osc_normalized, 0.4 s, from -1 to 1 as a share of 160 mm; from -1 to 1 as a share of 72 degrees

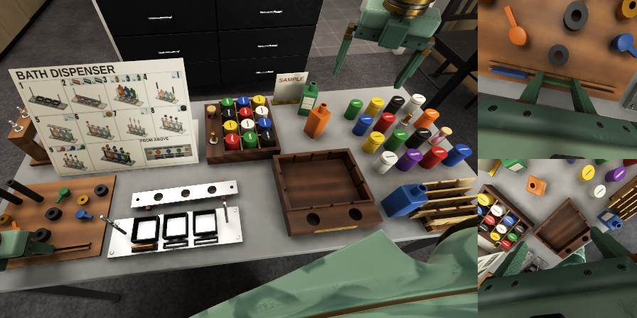R 416 -423 310, 0 0 -100, -71 -71 0, 110. L 434 373 32, 13 -3 -99, -24 -97 0, 49. Base. Head -22 55. Camera 142 -27 587, 53 -21 -82, -38 -93 0

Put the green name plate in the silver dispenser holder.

[0.000, 0.000, 0.000, 0.000, 0.000, 0.000, -1.00, -0.060, -0.179, 0.173, 0.000, 0.000, 0.000, 0.31, 0.000, 0.000, 0.000, 0.000, 0.000]
